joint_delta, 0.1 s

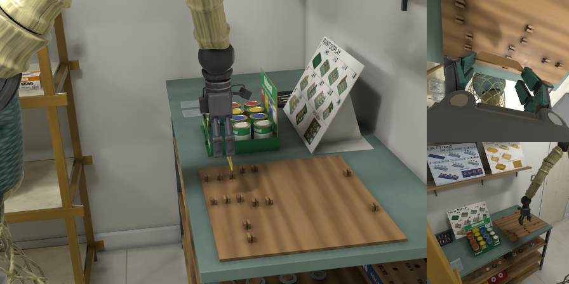R joints 143 24 6 124 -54 -29 72, 599 -294 1000, 0 -1 -100, -52 -85 1, 89. Torso joints 734. Base. Camera -254 -1405 1574, 55 74 -37, 79 -61 -5

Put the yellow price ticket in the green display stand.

R472468549471526492522487 B500500500
